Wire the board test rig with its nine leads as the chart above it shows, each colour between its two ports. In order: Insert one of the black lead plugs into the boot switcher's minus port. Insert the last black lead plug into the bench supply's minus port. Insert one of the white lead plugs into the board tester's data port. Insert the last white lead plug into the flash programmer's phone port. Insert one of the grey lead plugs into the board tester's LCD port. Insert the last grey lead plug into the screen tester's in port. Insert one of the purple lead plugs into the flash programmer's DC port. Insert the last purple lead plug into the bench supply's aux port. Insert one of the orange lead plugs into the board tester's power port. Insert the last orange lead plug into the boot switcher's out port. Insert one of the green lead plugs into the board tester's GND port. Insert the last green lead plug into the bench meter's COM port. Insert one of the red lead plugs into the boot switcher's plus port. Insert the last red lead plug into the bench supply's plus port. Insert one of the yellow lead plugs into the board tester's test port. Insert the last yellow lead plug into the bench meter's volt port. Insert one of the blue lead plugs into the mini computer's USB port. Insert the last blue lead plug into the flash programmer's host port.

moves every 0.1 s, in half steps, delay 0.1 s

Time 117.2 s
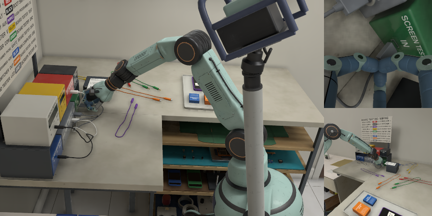C530 R432697586433574508472465589000t500494633i507504630m494507633e534605538

R493500499
hold
hold
R487500500
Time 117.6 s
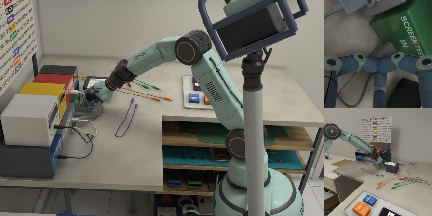C530 R432697586433574508472465589000t500494633i507504631m494507633e534605538

R479500499t500516487i483490484m519485479
R477502498t500519483i480488479m523483474
R475502499t500520483i479488479m523483473
R481500498
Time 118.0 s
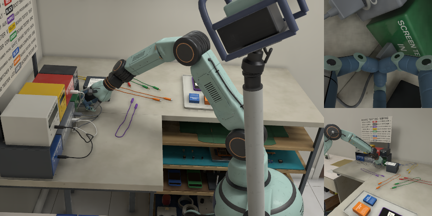C530 R430697586433574508472465589000t500494632i507504630m494507633e533606538

hold
hold
R491500500t500517485i481489481m521484476
R500500500t500506493i491495492m511491488
Rt500493499i504502500m497499497
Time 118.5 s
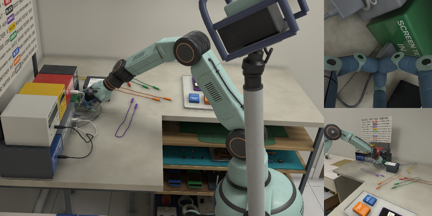C530 R430697586433574508472465589000t500494632i507504630m494507633e533605538

R499500498t500488501i509505502m491502500
R505500497t500488502i510506504m489503501
R511498499t500493501i507504503m490503502
R525486501500502500500t500499500i502502501m496501501
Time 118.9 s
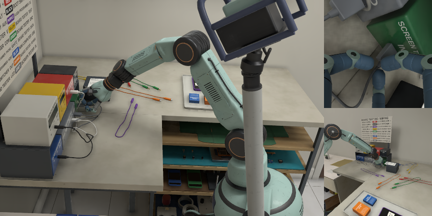C530 R431697586433574508472465589019t500482633i515508632m485509633e533605538

R538476501499504498500m500501500
R545472500495512494500m502500500
R545474500490522489500
R540480500487528488500
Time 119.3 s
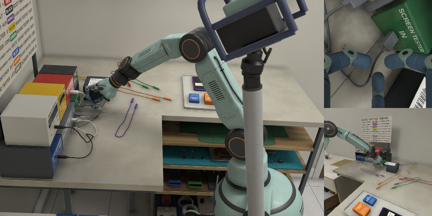C530 R439692586435575510477468592020t500482633i515509633m484510633e540599534

R538484501487530488500
R537488502489530487500
R537492502491530487500
R537492502492534488500
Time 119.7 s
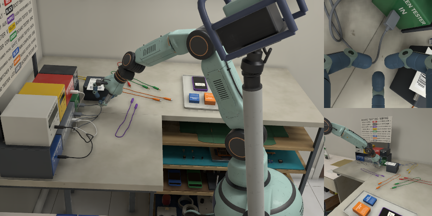C530 R448688587445582517496477597020t500482633i515509633m485509633e544595530

R538492504493536490500
R538492504493538490500
R538494504493540490500
R540494504496542491500
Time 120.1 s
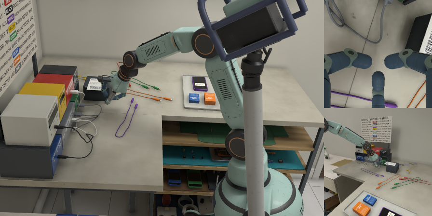C530 R457687588457587526522482596020t500482633i515510633m485509633e548593527

R542494504497546490500
R547492504498550492500
R551490504501552493500
R555490504505556493500
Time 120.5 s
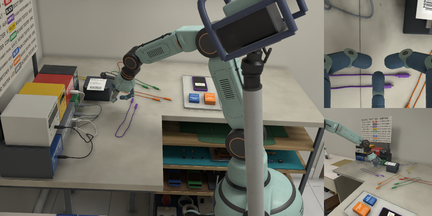C530 R467685589473589536552482583020t500482633i515510633m485509633e551591524

R561492505509560496500
R563498504511558499500
R558506504511550499500
R535520503509534500500
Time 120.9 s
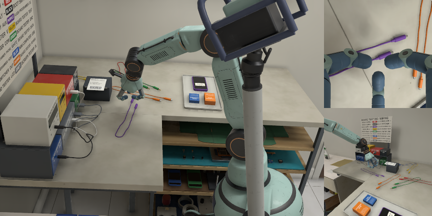C530 R481684590493587549581476553020t500482633i515510633m485509633e553589522

R512532501506520499500
R503524501
hold
hold
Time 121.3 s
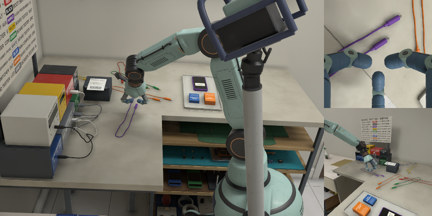C530 R484689591500585553588474541020t500482633i515510633m485509633e550591522

hold
R499520512500506500500
R498538523500512500500
R498546528500512500500
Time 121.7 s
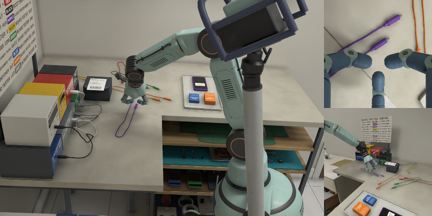C530 R484692592502585553589474538020t500482633i515510633m485509633e547593525

R498544523500510500500
R501536515500506500500
R502530508
R502526504
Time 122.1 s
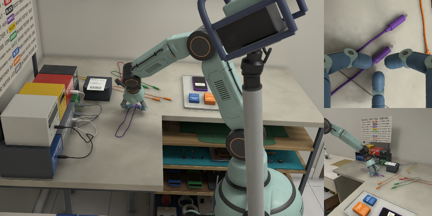C530 R484700597505585553591474533020t500482633i515510633m485509633e542596528

R499522503
R501516502m499499500
R502516504t500498501
hold
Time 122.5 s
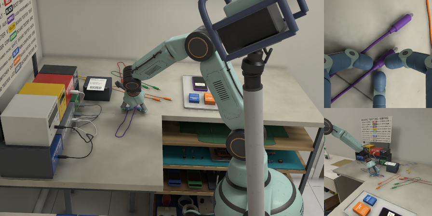C530 R484702597505585552591475533019t500484631i515510633m486511632e541597529

Rt500497502m497497501
Rt500503502i496497500m501496501
Rm502496501
Rt500504501i496497500
